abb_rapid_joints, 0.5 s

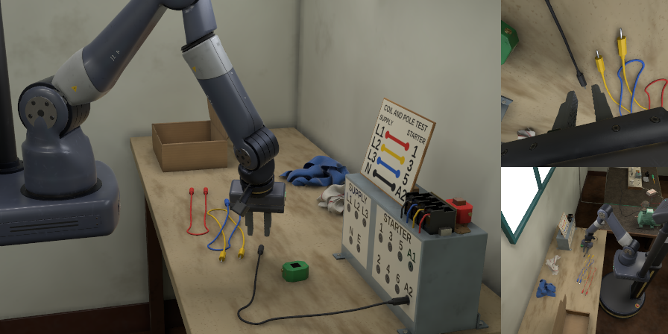R joints 26 52 98 38 38 -126, 460 -99 63, 13 35 -93, -93 38 1, 25. Torso joints 556. Base. Camera 93 -1364 643, 25 91 -32, 97 -26 1
MoveAbsJ [25.7,52.3,98.2,38.0,37.7,-125.5], vmax, fine, tool0;
g_MoveTo 24.8;
Set_torso [555.9];
Set_base [0.0,0.0,0.0];

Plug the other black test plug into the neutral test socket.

MoveAbsJ [24.9,56.8,96.3,40.2,35.7,-127.9], vmax, fine, tool0;
